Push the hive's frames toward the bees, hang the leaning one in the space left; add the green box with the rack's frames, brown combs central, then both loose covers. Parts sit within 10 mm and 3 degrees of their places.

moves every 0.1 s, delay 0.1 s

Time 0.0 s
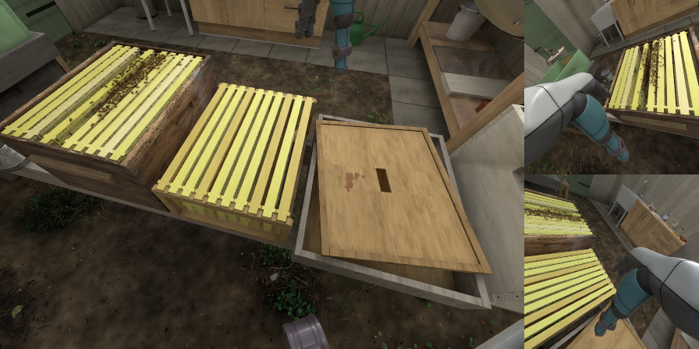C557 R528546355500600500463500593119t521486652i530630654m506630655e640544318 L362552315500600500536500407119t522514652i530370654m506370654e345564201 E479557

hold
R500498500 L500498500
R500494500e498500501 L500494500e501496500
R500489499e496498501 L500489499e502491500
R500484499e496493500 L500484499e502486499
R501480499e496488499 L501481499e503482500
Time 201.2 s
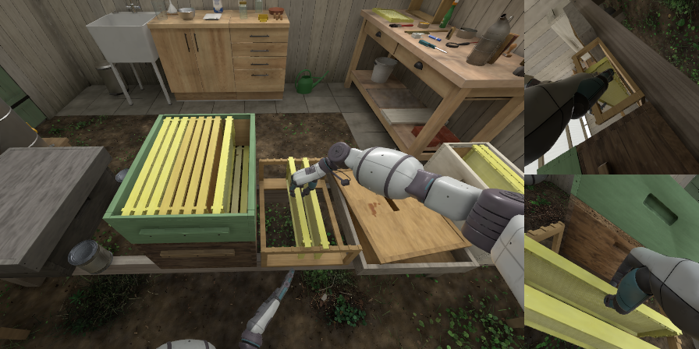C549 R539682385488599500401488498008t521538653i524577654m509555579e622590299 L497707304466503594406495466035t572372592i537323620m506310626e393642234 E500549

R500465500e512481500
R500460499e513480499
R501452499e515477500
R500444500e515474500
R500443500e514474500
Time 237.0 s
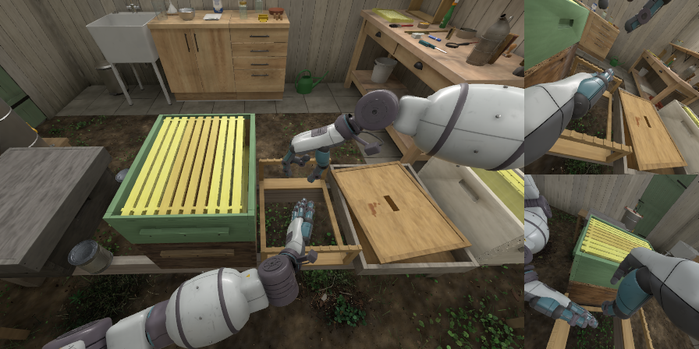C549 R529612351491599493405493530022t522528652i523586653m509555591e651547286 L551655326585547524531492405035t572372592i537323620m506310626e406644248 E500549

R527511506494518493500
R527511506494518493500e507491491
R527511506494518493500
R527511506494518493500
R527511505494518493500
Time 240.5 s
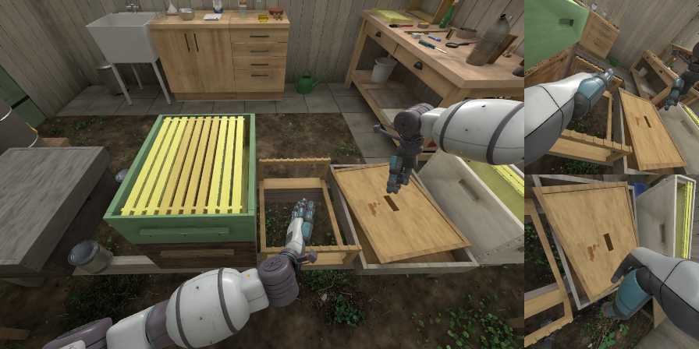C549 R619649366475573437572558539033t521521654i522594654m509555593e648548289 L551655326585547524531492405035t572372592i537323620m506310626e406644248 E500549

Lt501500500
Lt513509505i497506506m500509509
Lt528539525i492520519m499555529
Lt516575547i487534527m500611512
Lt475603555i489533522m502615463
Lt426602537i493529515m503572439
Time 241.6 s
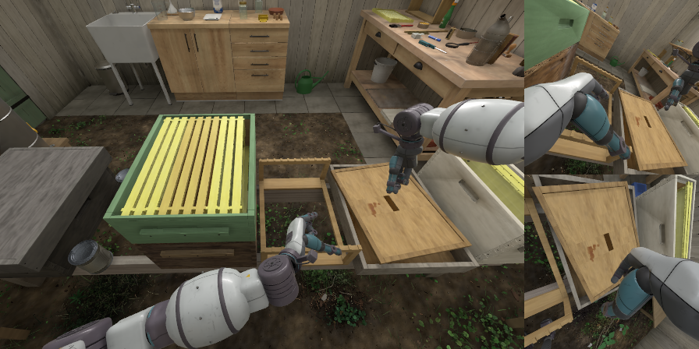C549 R619649366475573437572558539033t521521654i522594654m509555593e648548289 L551655326585547524531492405084t524513652i522372653m508446593e406644248 E500549

Lt498501500 B500495501
B500491502
B499488503
B499484504
B499480505
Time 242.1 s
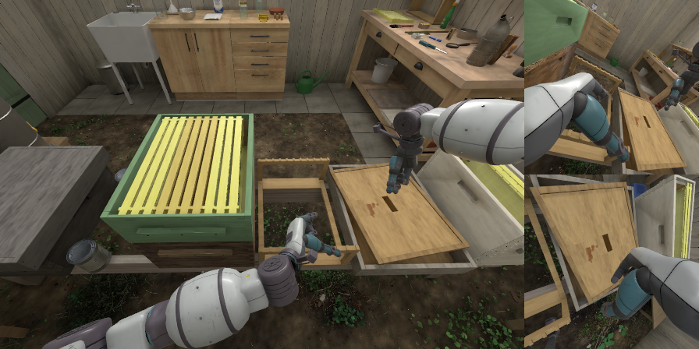C549 R619649366475573437572558539033t521521654i522594654m509555593e648548289 L551655326585547524531492405085t521514652i522372653m508446593e405644248 E500549

B499477506
B499474507
B499471508
B499468508
B498466509
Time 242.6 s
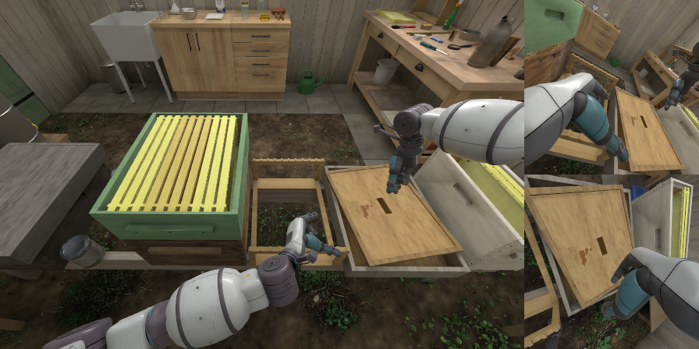C549 R620649366476573437572557539033t521521654i522594654m509555593e647548289 L551655326585547524531492405085t521514652i522372653m508446593e405644249 E500549

B498464509
B498462510
B499461510
B499460510
B499459510
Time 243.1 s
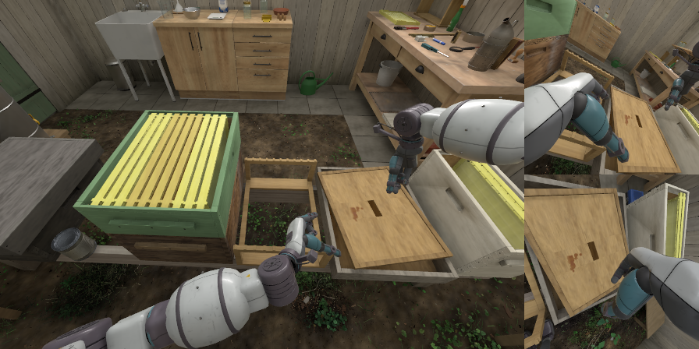C548 R619649366475573437572558539033t521521654i522594654m509555593e647548289 L551655326585547524531492405085t521514652i522372653m508446593e404644249 E500549

B498459511
B498459511
B498459511
B499459510
B499460510
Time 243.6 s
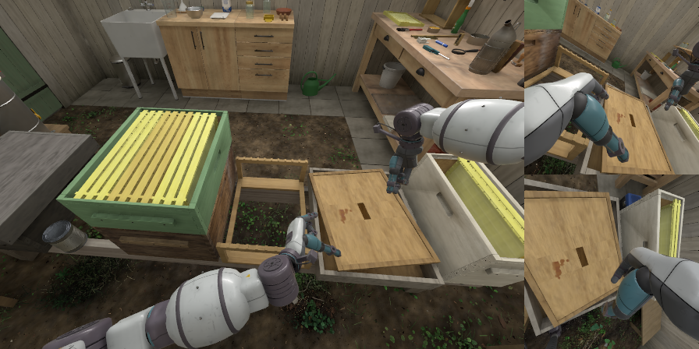C548 R619649366475573437572558539033t521521654i522594654m509555593e647548289 L551655326585547524531492405085t521514652i522372653m508446593e404645249 E500549

B498462510
B498464510
B499466509
B499468508
B499470507
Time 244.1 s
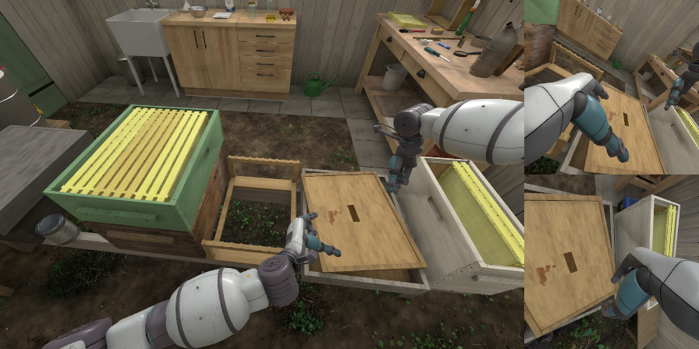C548 R619649366475573437572558539033t521521654i522594654m509555593e647548289 L551655326585547524531492405085t521514652i522372653m508446593e404645249 E500549

B499473507
B499476506
B499480505
R499499500 B499483504
B499487504
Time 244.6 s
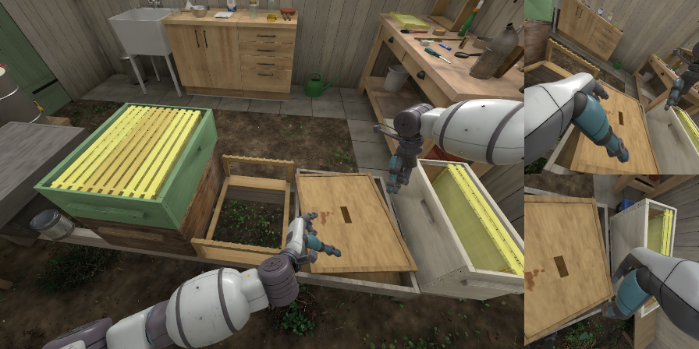C549 R619649366475573437572558539033t521521654i522594654m509555593e647548289 L550655326585547524531492405085t521514652i522372653m508446593e405644249 E500549

B499490503
B500494501
hold
hold
hold
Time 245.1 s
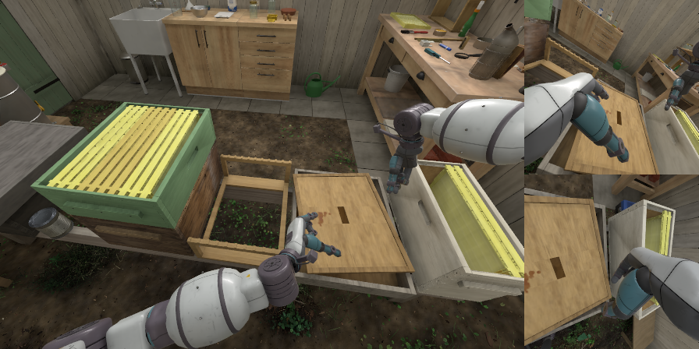C549 R619649366475573437572558539033t521521654i522594654m509555593e648548289 L550655326585547524531492405085t521514652i522372653m508446593e406644248 E500549

hold
hold
hold
hold
hold
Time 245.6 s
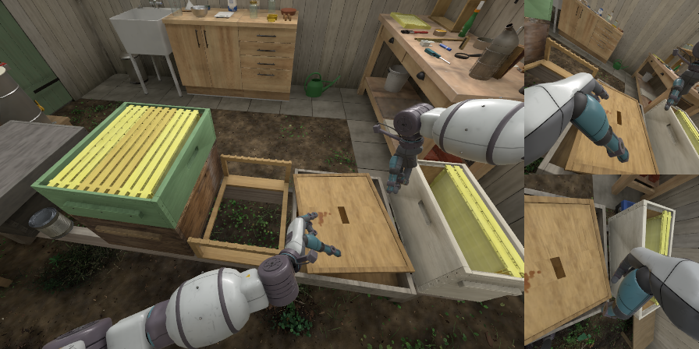C549 R619649366475573437572558539033t521521654i522594654m509555593e648548289 L551655326585547524531492405085t521514652i522372653m508446593e406644248 E500549

hold
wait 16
R504505499 L499503505496499502500t500493502i500502501
R508511499 L498507510492498504500t500490501i500505501
R513518498 L497510517488497505500t500487501i500508501
R516521498 L496513521485496507500t500489500i500510500e510494527
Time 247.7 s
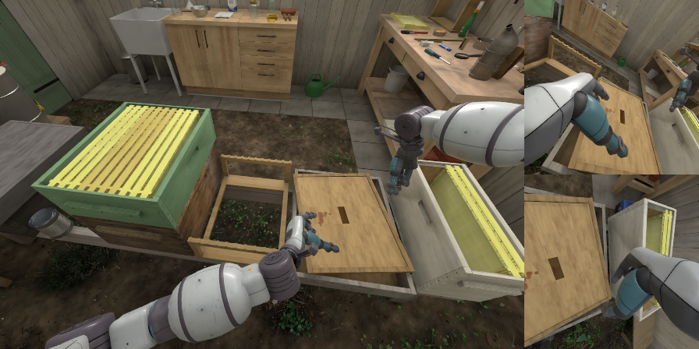C548 R622651366475573437572558539033t521521654i522594654m509555593e648549289 L550657328583551522533486407075t522506653i522376654m508446593e407644251 E500549

R519525497 L496514524483495508500t500490500i500510500e513493531
R522527497 L496514524483495508500t500490500i500510500e516492531
R523530496 L496516524482496509500t500489500i500510500
R523529497 L496515524482496509500t500489500i500510500
R522530497 L495515525482496509500t500489500i500510500
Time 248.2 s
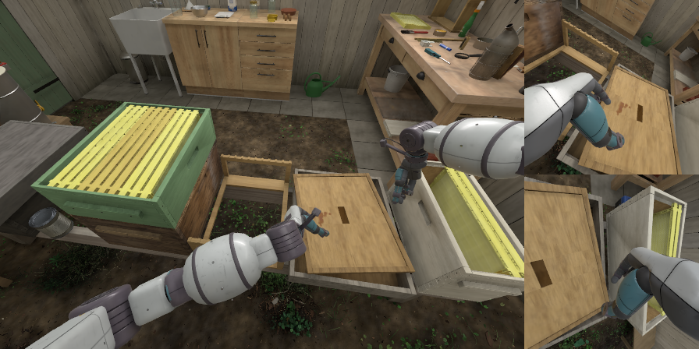C549 R632665365475573436572558539033t521521654i522594654m509555593e648554289 L548666339574566510543465417049t522489653i522393655m508446593e414641265 E500549

R521530498501500500500 L495516524482495509500t500491500i500510500
R519532499e494513504 L495516525482495509500i500509500m500500499e524490529
R517534499 L496517525482495509500t500503500i499500500m501500500
R513533501 L496519526483496509500t500501500i500501500m500500501
R509532502 L496525525483496508500t500495499i500506499m499500500
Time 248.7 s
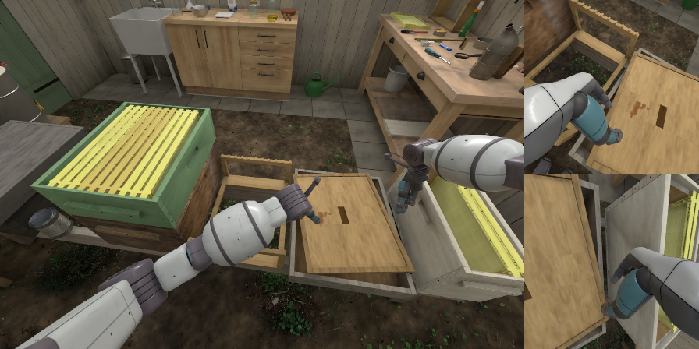C549 R642681364475573437572558538033t521521654i522594654m509555593e645562290 L545675351564577493556448436036t522481653i522404655m509446593e425637278 E500549

R505528503 L497533522487497506500t501482497i502519497m500500496
R503525503 L498539518492498504500t500499500i500499500m501500500e519496510
R501518503 L499537511496499503500m500500501e512499504
R500513502 L499527506e507500500
R500507501 L500514502
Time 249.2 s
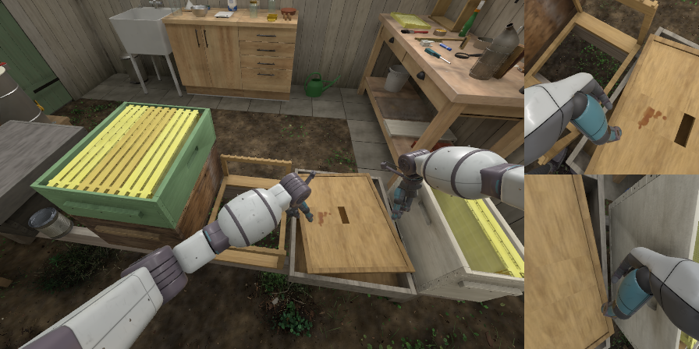C549 R644694365475573437572558539033t521521654i522594654m509555593e638571294 L544692359558579481562442448030t522477653i522406654m509446592e436634285 E500549

hold
hold
hold
R499507501 L500508500
R497514501 L501515500
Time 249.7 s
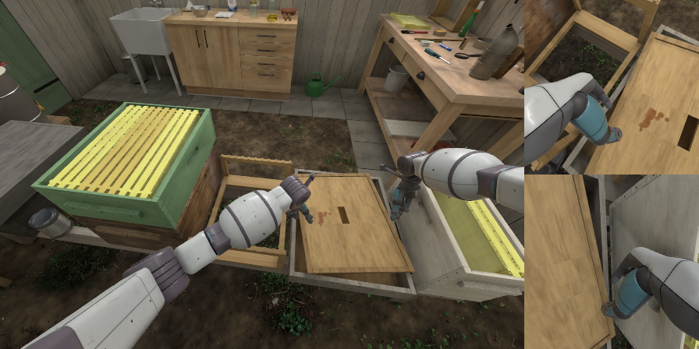C549 R644695366475574437572558539033t521521654i522594654m509555593e637573295 L544695360558580482563443447033t521478653i522405654m508446592e437634285 E500549

R495517500 L503518499
R496514501 L504514500
R495509501 L505510500
R493506499 L507505500
R494502499e499497502 L507502499501499500500
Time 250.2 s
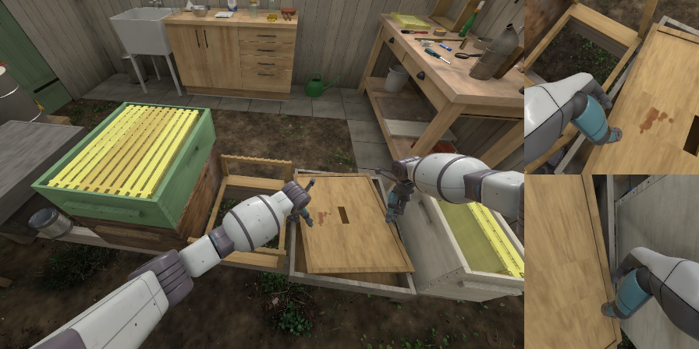C549 R642702366475573437572558539034t521521654i522595654m509555593e633577296 L545702360558580481563442447033t521478653i522405654m508446592e440635283 E500549

R494501499 L505500497
R494500499503500502500 L501500494500499500500i500502500
R492501497506500504500i500496501 L497500492500498499500
R488500496509501506500i501494501 L491500490500497499500i500504500e487504494
R484500495511501508500i501492500 L486500489500497500500i500505500
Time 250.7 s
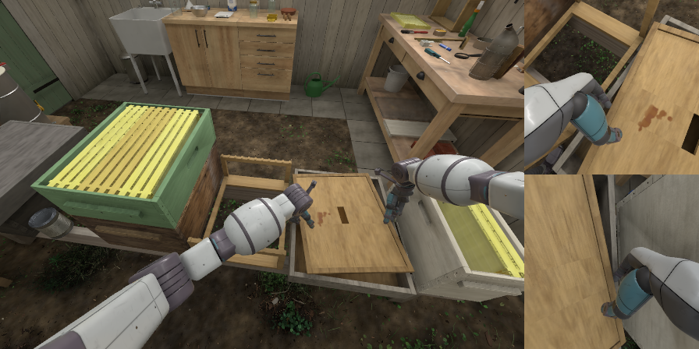C549 R639703365473576441571557542037t521521654i521601655m509555593e636575294 L545702358558580484564443449034t521479653i521403654m508446592e441636282 E500549

R481500496513502509500i501490500 L483500491500498500500
R479500497514502511500i501489500 L481500493
R479499497513503512500i501489499 L482500496499499499500i501505500
R481499498513503512500i501488499 L483500499
R485500498512503511500i502488499 L487500500
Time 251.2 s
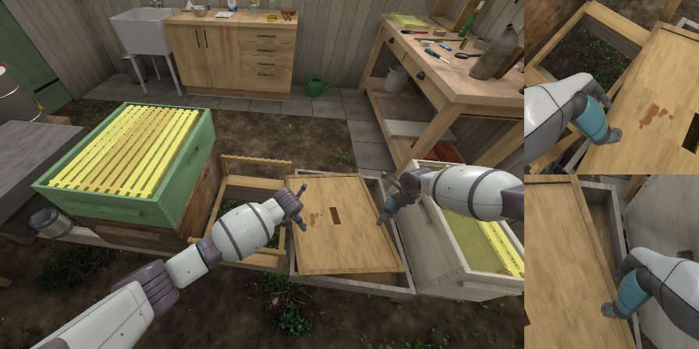C549 R631702364459582460564557551036t521521654i521599655m509555593e648572282 L536702355559580486566443452034t521479653i521404655m508446592e432638278 E500549

R488500498511503510500i502488499 L490500500i501506500
R495502499508502508500i502488498 L493503500
R500504500505501506500i502488498 L495506500i501506500
R501509500i502488498 L498511499i501506500
R498514500501500502500e496506504 L502515499500500500500e502501500
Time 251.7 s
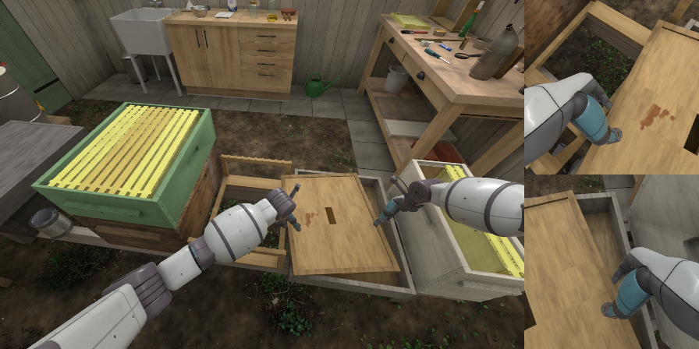C549 R629704364448581473560557557033t521521654i522592654m509555593e653572274 L531703355559580486566443451032t521479653i522407655m508446592e428638277 E500549

R492516499i501494500 L507515500i500503500
R487514500i500497500 L512513501i500502500
R484511499i500499501 L514510501
R487506499i500500501 L512506501
R492501498503500500500i500502501 L508500501503500500500i500502499
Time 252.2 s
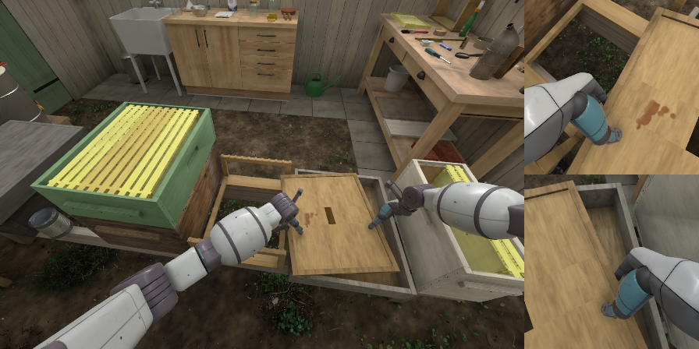C549 R625710364447581473559557557031t521521654i522589654m509555593e651575275 L535710354559580485566442452032t521479653i521407655m508446592e431639276 E500549

R494497498506500501500i500501500 L506496498506500500500
R496493496509499501500 L504492495509501500500m500500501
R497489495510499501500 L504488494510501501500
R497484494508499501500 L503484494508501501500
R496481494505500501500 L502481493505501500500t500499500i501503500e492499498
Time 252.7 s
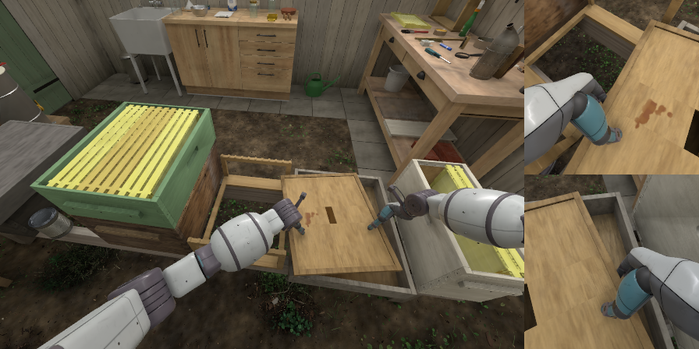C549 R624708362447583482559551563035t521521654i521598655m509555593e654573270 L536707353558581494567449446034t521479653i521403654m508446592e430640274 E500549

R496481495t500501499i501492499 L502481494t500495500i501506500m500500499e493498501
R496484495 L502483495t500491499i501510499m500500496e496498501
R497490497501499500500i501492499 L503489497t501487498i502515499e499499501
Rt500504500i501495500 Lm500500496
R497498501t500508500i501492500m500500497 Lt500492499i501512499m500500496
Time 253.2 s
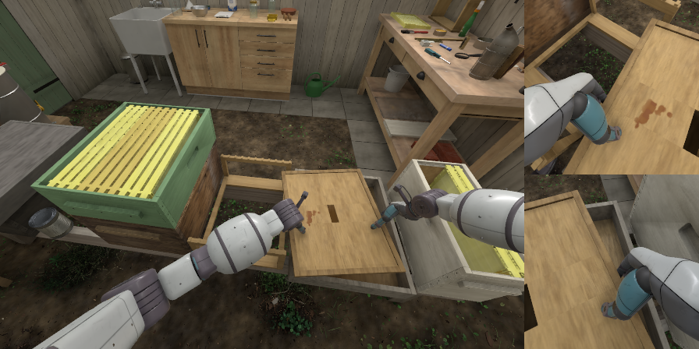C549 R624701360446583485559550564034t521521653i521597654m509555593e659568265 L536701352559581496566449445029t522474653i521404654m508446589e427640273 E500549

Rt501513499i502487499m500499496 Lt499498500i501507500m501500496
R496496501t501511498i502484498 L502497500t499501500i500504500m500500498
R495490500t501504499i502488499m500500499 L503490499t500501500i500502500m500500501
R495482499t500496500i501496500m500500502 L504481498i500501500m499500503
R495472498t499490501i500501501m500500504 L505471497m500500502
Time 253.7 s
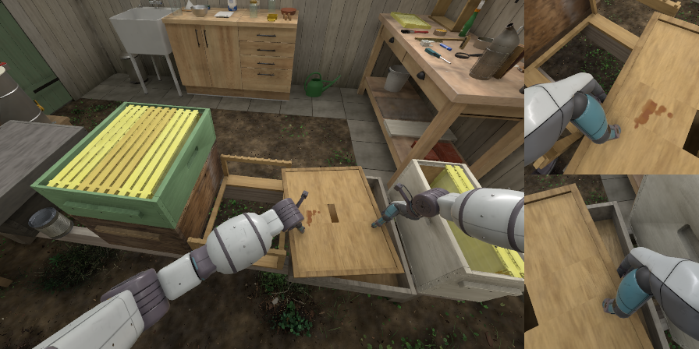C549 R623699360446583485559550563025t522530652i521595654m509554589e659568264 L536699351558581496567450445028t522471652i521401654m508446586e427640273 E500549

R495464497t499490501i500501501m500500503e511480487 L504463496t501501500i501504500m500500501e497495508
R496454495t499491501e513475483 L503454495t500502500i501504500e496493511
R495447495t500497500i501494500 L501447495e496491513
R492443496i501492500 L497444496t499502500i501507500e495490514
R486443498t500501500i501491500m500501501 L492443499501502501500i501508500e492488515
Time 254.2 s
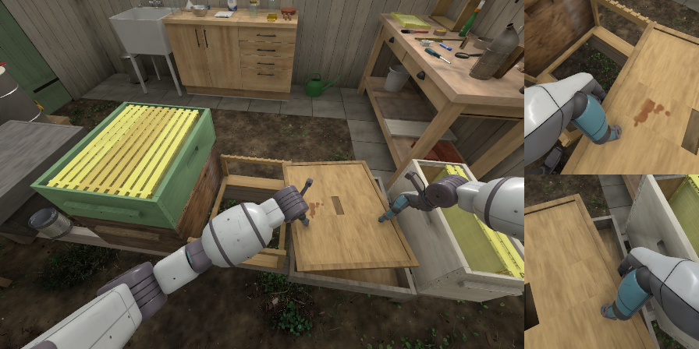C549 R622679358446583485559549564039t521518653i520602655m509554592e665558257 L536678349559581497567449445032t523473652i520397654m508446587e425638276 E500549

R477447501500500500500i502490500 L483448505501503501500t499500501i502504501m500500505e487487515
R469453504500501500500i502489500 L474452511501504501500t499496500i502508500m500500503e480484515
R461459507500502501500i502489500 L467459515500504501500t499491499i502512500m500500498e475483514
R458462509501502501500i502489500 L464462518500504500500t500486498i503519499e472481513
R456464509501501500500 L462464518501505500500t500487498i502517499m500500496
